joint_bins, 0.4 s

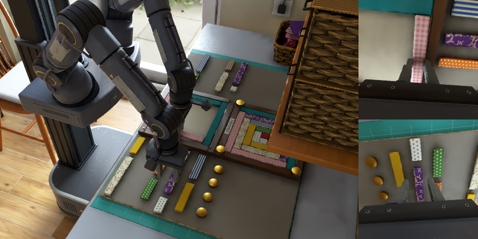R joints 3 39 -18 89 -11 47 80, 502 -345 827, 0 0 -100, -100 0 0, 40. L joints -44 68 -11 74 -4 53 42, 451 -131 792, -5 0 -100, 0 -100 0, 24. Torso joints 470. Camera 785 -948 1716, -27 66 -70, 93 37 -1

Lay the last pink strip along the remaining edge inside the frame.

128 128 128 128 128 128 128 94 122 128 124 134 125 115 134 1 128
